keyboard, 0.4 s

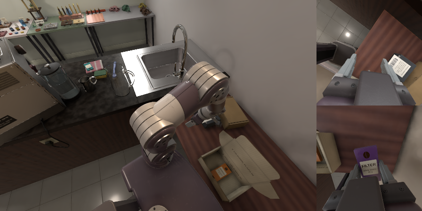R 462 719 -139, 0 100 0, 57 0 -82, 55. L 200 655 361, -22 95 22, 70 -1 71, 75. Base. Head 57 54. Camera 1625, 0 81 58, 100 0 0

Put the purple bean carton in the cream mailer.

R> x2 B -45 98 -3.1
